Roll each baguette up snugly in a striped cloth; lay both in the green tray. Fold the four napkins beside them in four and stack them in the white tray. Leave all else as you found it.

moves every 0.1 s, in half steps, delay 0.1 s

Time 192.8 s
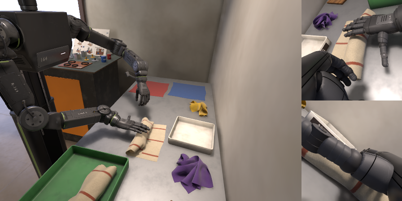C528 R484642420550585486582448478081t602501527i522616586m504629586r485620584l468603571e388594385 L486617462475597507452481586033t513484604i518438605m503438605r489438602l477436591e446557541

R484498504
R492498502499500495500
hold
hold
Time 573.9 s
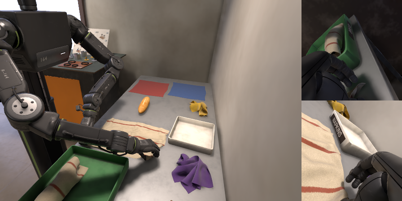C528 R502639383523597513584474549027t513520604i518559606m503558605r490559602l477561592e407570357 L424640404498598483508517598026t513480604i518442605m504441605r490441602l477439592e446576502

R493464491e497474470 L499464502
R492454490 L499452502
R490448489 L498446503
R490446489 L498446503
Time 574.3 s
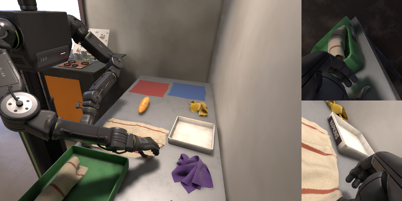C528 R501634382523597512583474549027t513520604i518559606m503558605r490559602l477561592e406566353 L424635404499598483508517598026t513480604i518442605m504441605r490441602l477439592e447575503

R492452490 L498452503
R494462494 L498462503
R495476497
hold
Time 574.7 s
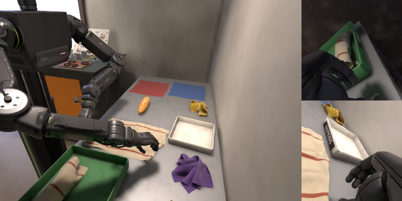C528 R500626380523597512584474548027t513520604i518559606m503558605r490559602l477561592e405561347 L424627404499598483508517598026t513480604i518442605m504441605r490441602l477439592e449572504

L499496502
hold
R498498503
hold
R495498501t500495500i500506500m500506500r500506500l500506500 L500498504500498500500t500505500i500494500m500495500r500495500l500495500
R490494497499502502500t500489500i500511500m500512500r500511500l500512500 L506496510500496500500t500511500i500489500m500489500r500489500l500489500
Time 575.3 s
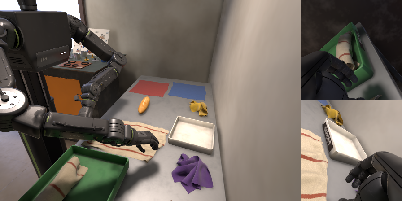C528 R500625379523597513584474549027t513520604i518559606m503558605r490559602l477561592e405561346 L424626404498598483508517598026t513480604i518442605m504441605r490441602l477439592e450571504

R481488489499504502500t500488500i500511500m500512500r500511500 L511490520502492501500t500515500i500484500m500485500r500486500l501488500
R471482478498508503500 L520486533503486499500t500517500i500483500m500483500r500484500l501488498
R457476470499510506500l500502500 L530480548503480499500t500515500i500486500m500486500r500487500l500490497
R445470459498514508500e462456450 L540476563504474500500r500491500l500491497
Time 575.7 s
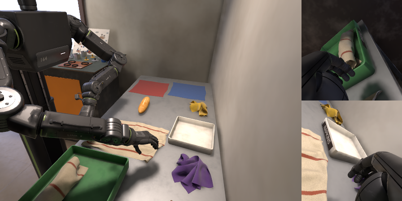C528 R498624377522597512585475547050t512508604i518570606m503571605r490571602l477572592e403559344 L426625407499599483504517599058t513495605i518425606m504425606r489425602l477425592e450571507

R436462451497516510500l500501500 L546472576504470500500
R428460446496518511500 L552468584506466501500r500498500l500498499e496474581
R424458444495518513500 L556466586506464501500
R422458443495518513500 L558466587506462501500
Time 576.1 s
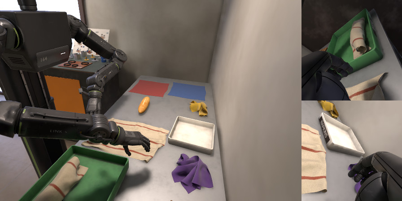C528 R488618369518598508590480540052t512507604i518571606m503572605r490572602l477574592e394551335 L434620418501599486488514598076t513505605i518417606m504417606r489416602l477418589e448569520

R424460444496518511500 L557468589506462501500
R424464448496516511500 L558472590507462500500
R425470454497514510500 L561478589505462499500
R426476461497514510500 L561484589504462500500
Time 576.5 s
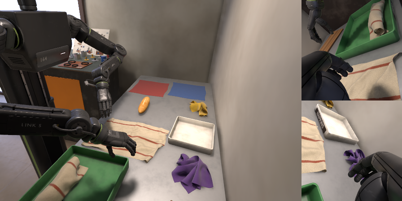C528 R476612359512599504594487531052t512507604i518571606m503572605r490572602l477574592e382545328 L443615433503599490467511594076t513505605i518417606m504417606r489416602l477417589e446564534

R429482467498512508500 L561490589503462502500e475462566
R431488475499510506500 L562496588503460502500e475462562
R431494480499508506500 L565502587502460501500
R431498483499508506500 L565506587503460499500
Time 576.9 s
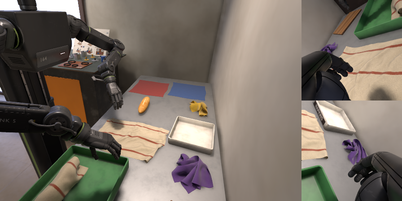C528 R464609353508600501597492524052t512507604i518571606m503572605r490572602l477574592e371540324 L454613448504600492447508584076t513505605i518417606m504417606r489416602l477417589e442558546

R432498485500508504500 L566506590503460499500
R434500486500508504500 L564506589502460501500
R433500488500508504500 L564506589502460501500
R434500486500508504500 L564508589502460501500
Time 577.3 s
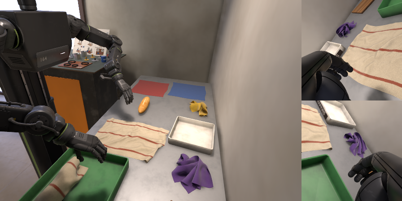C528 R452609350506600500598494519052t512507604i518571606m503572605r490572602l477574592e362536323 L465614462505600494429507570076t513505605i518417606m504417606r489416602l477417589e436553554

R434498486500508504500 L564508589502460501500
R434498486500508504500 L567506588503460499500
R434500486500508504500 L563506586503462499500
R435500487500508504500 L561506582501462498500
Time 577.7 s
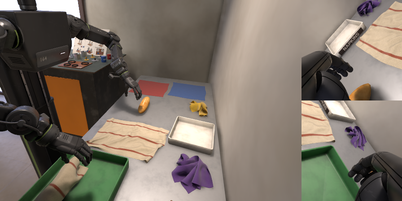C528 R441608348503600500599497514052t512507604i518571606m503572605r490572602l477574592e354531323 L476615477505600496414506551076t513505605i518417606m504417606r489416602l477417589e432549559

R442500489500506504500 L555506576500466500500e496478511
R452500490500506504500 L547504565500470500500e498484508
R463500492 L538502550502476501500
R473500495 L525502536502484501500
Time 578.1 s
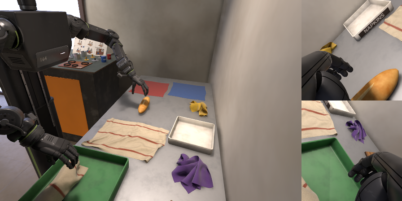C528 R432609346501600499599499510052t512507604i518571606m503572605r490572602l477574592e347526323 L486617490505600497406506533076t513505605i518417606m504417606r489416602l477417589e431545562

R480498498 L516500524501490498500
hold
L501500505
hold
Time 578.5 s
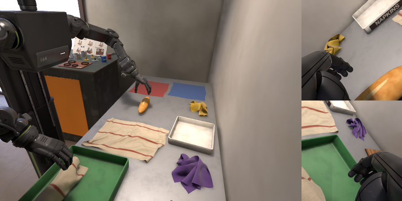C528 R428609345501600499600500509052t512507604i518571606m503572605r490572602l477574592e345524324 L490617495505600498404505526076t513505605i518417606m504417606r489416602l477417589e430545562

hold
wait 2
R497500501500502500500
L500502500
L500508500
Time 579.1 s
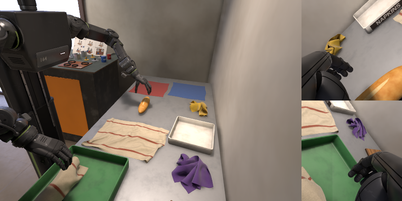C528 R428609345500600500600500509052t512507604i518571606m503572605r490572602l477574592e345524324 L490617495506600499404506526076t513505605i518417606m504417606r489416602l477417589e430545562

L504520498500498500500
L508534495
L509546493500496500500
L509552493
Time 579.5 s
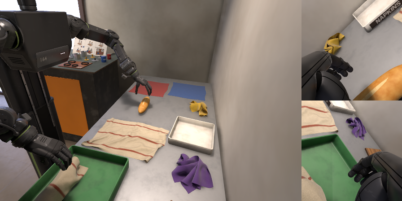C528 R428609345500600500600500508052t512507604i518571606m503572605r490572602l477574592e345524324 L491620494506600499403506525076t513505605i518417606m504417606r489416602l477417589e431547561

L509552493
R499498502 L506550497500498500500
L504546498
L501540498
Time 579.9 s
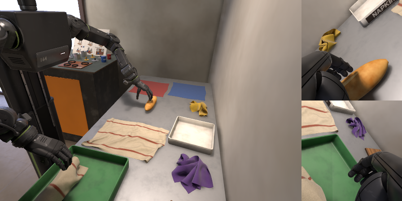C528 R428609345500600500600500508052t512507604i518571606m503572605r490572602l477574592e345524324 L493629493505600499403505524076t513505605i518417606m504417606r489416602l477417589e432552558

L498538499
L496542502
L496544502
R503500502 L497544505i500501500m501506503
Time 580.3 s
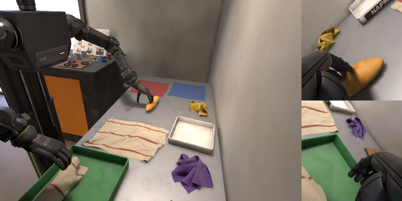C528 R427608345501600500600499508052t512507604i518571606m503572605r490572602l477574592e345524324 L493633493508600498403508523079t513505605i518415605m503411603r489416602l477417589e432555556

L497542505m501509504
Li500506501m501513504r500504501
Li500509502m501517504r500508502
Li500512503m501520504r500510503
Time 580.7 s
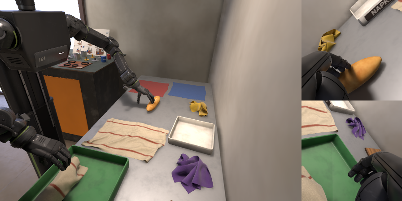C528 R427609344501600500600499508052t512507604i518571606m503572605r490572602l477574592e345524324 L494634492512599498404512524081t513505605i518408603m503405602r490409600l477417589e432557555

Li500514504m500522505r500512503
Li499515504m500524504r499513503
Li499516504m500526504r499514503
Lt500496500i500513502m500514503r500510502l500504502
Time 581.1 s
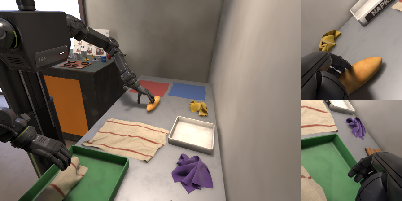C528 R427609344501600500600499508052t512507604i518571606m503572605r490572602l477574592e345524324 L494634492513599498404513524081t513505605i518411604m503406603r490411601l477417589e432557555

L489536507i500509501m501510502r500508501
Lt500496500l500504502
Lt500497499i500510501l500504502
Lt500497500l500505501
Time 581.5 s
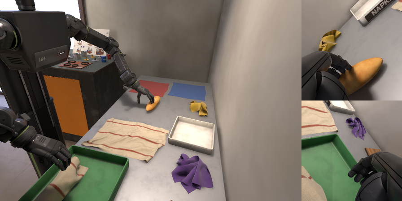C528 R427609344501600500600499508052t512507604i518571606m503572605r490572602l477574592e345524324 L494634492513599498404513524078t513501605i518412603m503408603r490412601l477421590e432557555

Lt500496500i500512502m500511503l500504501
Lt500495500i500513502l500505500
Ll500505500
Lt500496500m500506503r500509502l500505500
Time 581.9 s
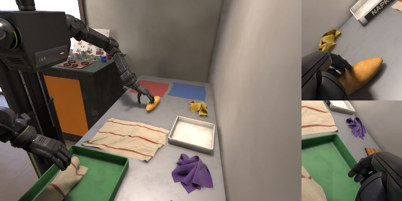C528 R427609344501600500600499508052t512507604i518571606m503572605r490572602l477574592e345524324 L494634492513599498404513524072t513495605i518413603m503408602r489412600l477429592e432557555

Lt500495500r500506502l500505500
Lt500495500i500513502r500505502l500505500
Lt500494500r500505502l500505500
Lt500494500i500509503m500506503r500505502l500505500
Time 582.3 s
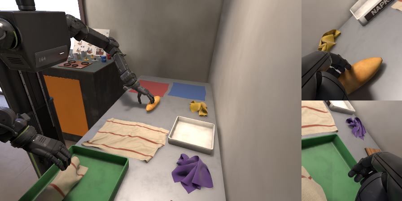C528 R427609344501600500600499508052t512507604i518571606m503572605r490572602l477574592e345524324 L494635492512599498404512524068t513490605i518412603m503406603r490410600l477435592e432557555

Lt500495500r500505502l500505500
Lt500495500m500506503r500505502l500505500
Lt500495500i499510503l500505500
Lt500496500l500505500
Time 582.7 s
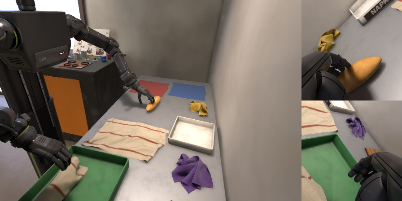C528 R427609344501600500600499508052t512507604i518571606m503572605r490572602l477574592e345524324 L494635492512599498404512524065t513483605i518408602m503403603r490407600l477442592e432557555

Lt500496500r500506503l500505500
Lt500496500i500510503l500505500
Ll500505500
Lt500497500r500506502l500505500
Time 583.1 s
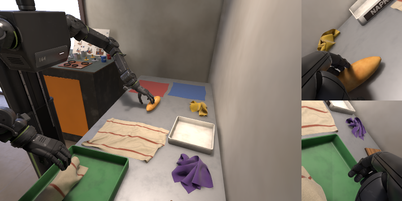C528 R427609344501600500600499508052t512507604i518571606m503572605r490572602l477574592e345524324 L494635492512599498404512524061t513478605i518408602m503402603r490406600l477448592e432557555

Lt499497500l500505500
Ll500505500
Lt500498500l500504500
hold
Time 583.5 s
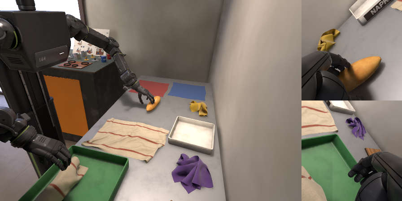C528 R427609344501600500600499508052t512507604i518571606m503572605r490572602l477574592e345524324 L494635492512599498404512524058t512475605i518407602m503402603r490406600l477454592e432557555

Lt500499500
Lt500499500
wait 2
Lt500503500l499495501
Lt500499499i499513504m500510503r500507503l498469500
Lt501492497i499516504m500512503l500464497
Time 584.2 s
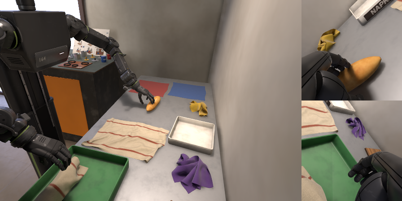C528 R427608344501600500600499508052t512507604i518571606m503572605r490572602l477574592e345524324 L494635492512599498404512524058t513475605i518407602m503402603r490406600l476452593e432557555

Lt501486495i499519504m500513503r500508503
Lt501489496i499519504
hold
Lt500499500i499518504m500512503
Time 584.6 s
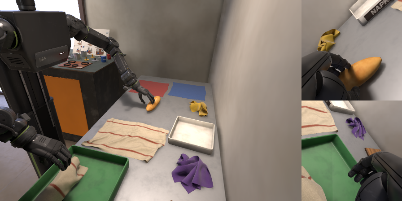C528 R427609344501600500600500508052t512507604i518571606m503572605r490572602l477574592e345524324 L494635492512599498404512524043t514462600i518409603m503404603r490407600l477419589e432557555

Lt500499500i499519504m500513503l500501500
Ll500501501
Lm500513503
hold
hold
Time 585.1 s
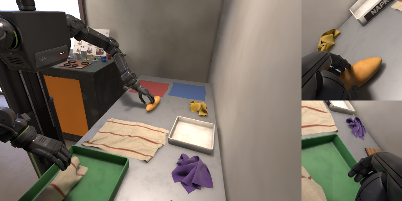C528 R427609344501600500600500508052t512507604i518571606m503572605r490572602l477574592e345524324 L494635492512599498404512524041t514461600i518410603m503404603r490408600l476420590e432557555

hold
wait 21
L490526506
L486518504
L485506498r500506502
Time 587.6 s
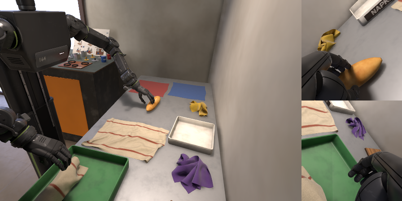C528 R427609344501600500600500508052t512507604i518571606m503572605r490572602l477574592e345524324 L494635492512599498404512523041t514461600i518411603m503405603r490408601l477420590e432557555

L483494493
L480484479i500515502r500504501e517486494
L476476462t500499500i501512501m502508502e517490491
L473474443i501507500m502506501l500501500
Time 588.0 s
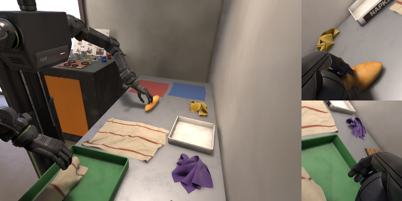C528 R428608345500600499600500508052t512507604i518571606m503572605r490572602l477574592e345524324 L492632491508600499403508523029t514461600i517426606m502414605r490414603l477420590e432556556

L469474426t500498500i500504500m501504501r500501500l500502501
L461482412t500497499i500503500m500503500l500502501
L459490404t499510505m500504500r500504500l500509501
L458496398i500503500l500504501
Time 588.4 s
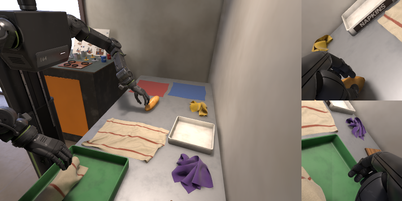C528 R428608345500600500600500508052t512507604i518571606m503572605r490572602l477574592e345524324 L487629478506600499403506523021t514459600i517431606m503420606r489416603l477423591e435558552

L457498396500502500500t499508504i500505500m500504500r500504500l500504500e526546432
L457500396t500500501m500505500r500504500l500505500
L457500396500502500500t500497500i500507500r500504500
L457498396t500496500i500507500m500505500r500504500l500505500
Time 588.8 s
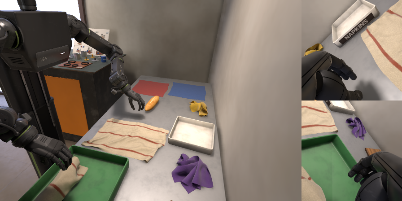C528 R428609345500600500600500508052t512507604i518571606m503572605r490572602l477574592e345524324 L480629460505600499403505524025t513468605i517436606m503425606r489421602l477431592e439566541

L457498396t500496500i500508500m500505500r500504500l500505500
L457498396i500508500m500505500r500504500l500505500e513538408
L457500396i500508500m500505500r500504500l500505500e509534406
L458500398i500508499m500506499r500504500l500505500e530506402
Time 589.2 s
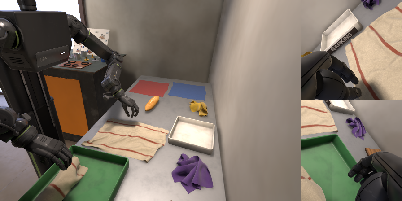C528 R428608345500600500600500508052t512507604i518571606m503572605r490572602l477574592e345524324 L473628443505600499403505524013t513464605i517446606m503431606r490426602l477437592e441574526

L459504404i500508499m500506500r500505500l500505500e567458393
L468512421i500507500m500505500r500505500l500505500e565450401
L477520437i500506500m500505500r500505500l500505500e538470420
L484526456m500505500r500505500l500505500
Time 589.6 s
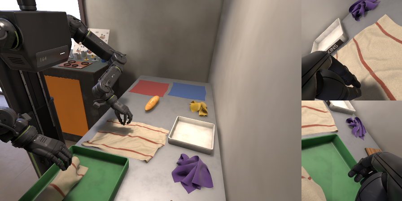C528 R428609344500600500600500508052t512507604i518571606m503572605r490572602l477574592e345524324 L467630427506600499403506524005t513464605i517454606m504438605r490432602l477444592e449571509

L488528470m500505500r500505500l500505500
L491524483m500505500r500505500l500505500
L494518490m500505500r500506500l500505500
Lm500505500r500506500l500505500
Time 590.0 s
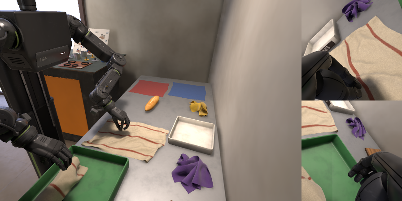C528 R428609345500600500600500508052t512507604i518571606m503572605r490572602l477574592e345524324 L465634421505600499403505524002t513465605i518456606m504444605r490438603l477450592e450572501

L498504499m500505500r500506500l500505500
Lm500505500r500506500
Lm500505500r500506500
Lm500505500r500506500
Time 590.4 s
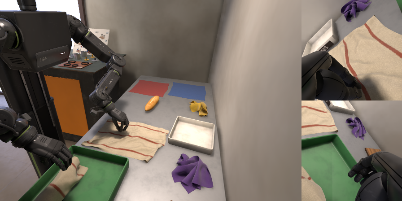C528 R428609344500600500600500508052t512507604i518571606m503572605r490572602l477574592e345524324 L465635421505600499403505524000t513465605i518456606m504451606r490446603l476455592e449572500

Lm500506499r500506500
L501496505t500505499i500495500m500498500r500502500l501495500
L505490512500502500500t500510499i500489500m500491500r500495499l500490500
L509476524t500515499i500485500m500487500r500492499l500486500
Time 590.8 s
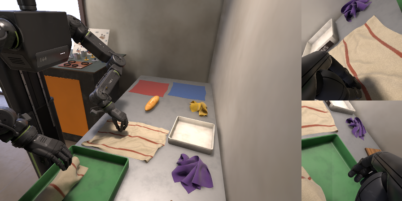C528 R428609344500600500600500508052t512507604i518571606m503572605r490572602l477574592e345524324 L465635421505600499403505524000t513467605i517455606m504453605r490451603l477453592e449572500

L517462538t500518500i500483499m500486500r500488500l500486501
L525448552t500518500i500481499m500484500r500486501l500482500e521466554
L533438566t500518500i500481499m500482500r500483501l500484499e523456567
L539440576500502500500t500518500i500482500m500480500r500479500l500485497e522450578
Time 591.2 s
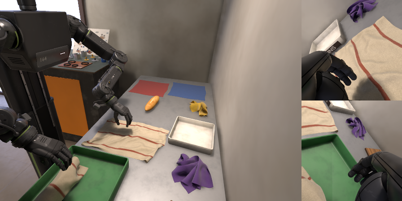C528 R428609345500600500600500508052t512507604i518571606m503572605r490572602l477574592e345524324 L468629427505600499403505525042t513488605i517433606m503434605r490436603l477432593e451569507

L542448583500504500500t500514500i500487500m500485500r500483499l501489497
L547462590500504500500
L548476596500506500500l500496498
L551488599500506500500l499497499e487454592
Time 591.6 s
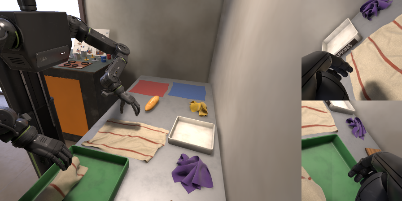C528 R428609345500600500600500508052t512507604i518571606m503572605r490572602l477574592e345524324 L476621441505600498404506527075t512505605i518417606m503417605r489417602l477418589e454561521

L553496603500508500500e482454589
L554500606500508500500e478454585
L554502606500508500500
L552502605500506500500
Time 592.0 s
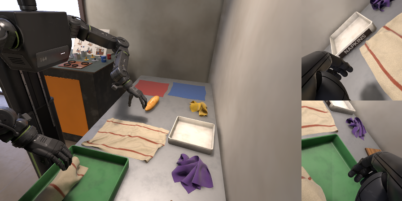C528 R428609345500600500600500508052t512507604i518571606m503572605r490572602l477574592e345524324 L485620458505600498405505531076t512505605i518417606m503417605r489416602l476417588e451554536

L552502605500506500500
L552502605500506500500
L555502604500508500500
L553502603500508500500e475462543
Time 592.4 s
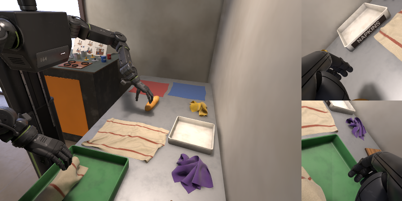C528 R428609345500600500600500508052t512507604i518571606m503572605r490572602l477574592e345524324 L494621475505600498407505535076t512505605i518417606m503417605r489416602l476417588e446548548

L552504600500506500500e479464536
L546508592500506500500e482474527
L538520581e488486516
L528530563501504498500
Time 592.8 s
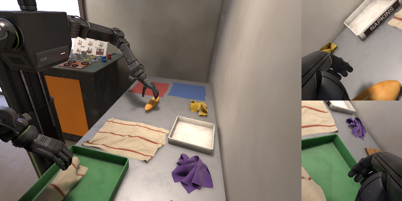C528 R428609345500600500600500508052t512507604i518571606m503572605r490572602l477574592e345524324 L502622491504600498408505539076t512505605i518417606m503416605r489416602l476417588e442542555

L517542545
L510548527
L505548515
L502546508
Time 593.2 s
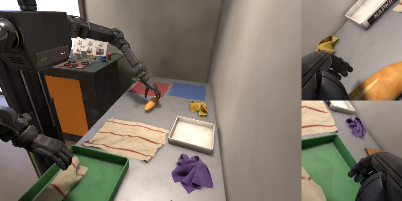C528 R428609345500600500600500508052t512507604i518571606m503572605r490572602l477574592e345524324 L506629498505600498409505541076t512505605i518417606m503416605r489416602l476417588e441543555

L500542504
L496540502
L496534502
L497528501
